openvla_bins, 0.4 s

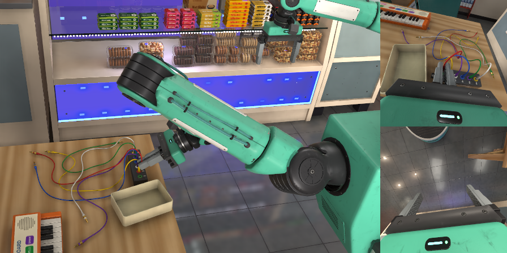R 273 -215 1411, -9 80 59, -96 8 -26, 110. L -139 109 1293, -87 48 7, -26 -59 76, 6. Camera 940, 9 -80 -59

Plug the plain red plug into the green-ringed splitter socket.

128 128 128 128 128 128 255 125 134 132 127 126 130 0
